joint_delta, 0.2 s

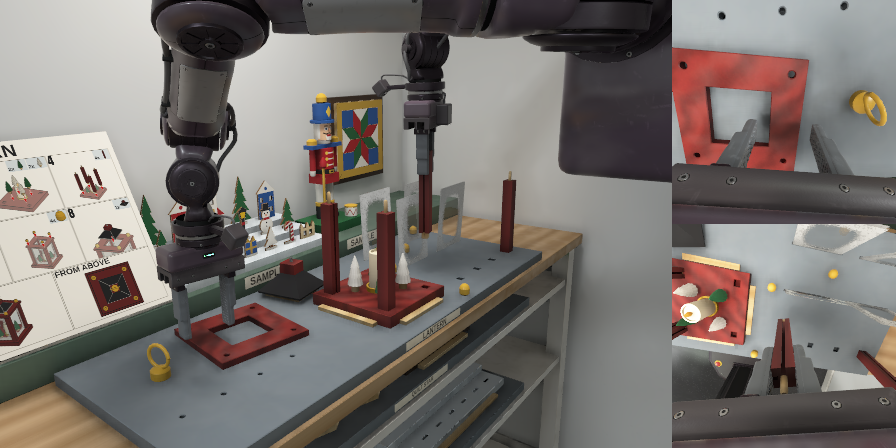R joints 125 34 -124 110 -68 22 -34, 458 -157 225, -1 -1 -100, 27 -96 0, 19. L joints 93 41 -119 78 -64 7 119, 543 289 56, 0 0 -100, 15 99 0, 58. Torso joints 720. Base. Camera -82 719 391, 64 -73 -26, -76 -65 -3

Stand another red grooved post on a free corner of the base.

R498455502470520517349481 B500500500
